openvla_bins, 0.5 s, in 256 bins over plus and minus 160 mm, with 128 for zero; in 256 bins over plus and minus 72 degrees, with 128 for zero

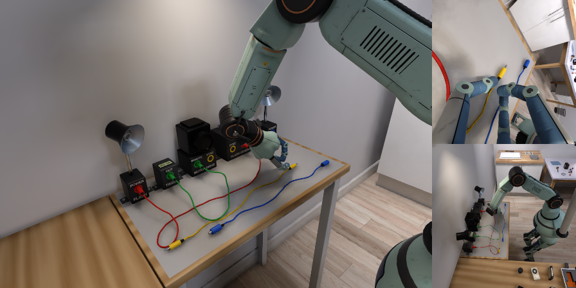R 221 48 848, 70 43 58, 66 -7 -75, 16, tips 0 -21 147, -4 -3 136, -20 11 146. Base. Camera 494, -6 -89 -46

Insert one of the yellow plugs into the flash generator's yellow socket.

128 128 128 128 128 128 48 128 128 128 122 125 116 128 128 128 128 128 128
